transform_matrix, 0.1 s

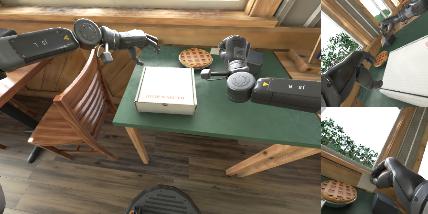R 681 -166 166, 88 6 -48, 48 -11 87, 0, tips 15 39 124, 24 50 125, 7 51 125, -10 42 56, -22 41 51. L 626 123 147, 35 -34 -87, -43 77 -47, 63, tips 16 -8 124, 23 -85 125, 6 -85 125, -10 -40 66, -21 -39 59. Base. Camera 165 11 442, 59 9 -80, 12 -99 -2
right matrix: 0.004 0.484 0.875 0.681 0.992 -0.111 0.056 -0.166 0.124 0.868 -0.481 0.166; gripper: 0.000; thumb: 0.015 0.039 0.124; index: 0.024 0.050 0.125; middle: 0.007 0.051 0.125; ring: -0.010 0.042 0.056; little: -0.022 0.041 0.051
left matrix: -0.833 -0.427 0.351 0.626 -0.539 0.770 -0.343 0.123 -0.124 -0.475 -0.871 0.147; gripper: 0.063; thumb: 0.016 -0.008 0.124; index: 0.023 -0.085 0.125; middle: 0.006 -0.085 0.125; ring: -0.010 -0.040 0.066; little: -0.021 -0.039 0.059
base: 0.000 0.000 0.000

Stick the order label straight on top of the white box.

right matrix: -0.065 0.497 0.865 0.650 0.989 -0.082 0.122 -0.108 0.132 0.864 -0.486 0.162; thumb: 0.016 0.047 0.122; index: 0.023 0.047 0.123; middle: 0.006 0.048 0.123; ring: -0.010 0.043 0.056; little: -0.021 0.041 0.051
left matrix: -0.833 -0.427 0.351 0.627 -0.539 0.770 -0.342 0.123 -0.124 -0.474 -0.872 0.147; little: -0.021 -0.039 0.060
base: 0.000 0.000 0.001
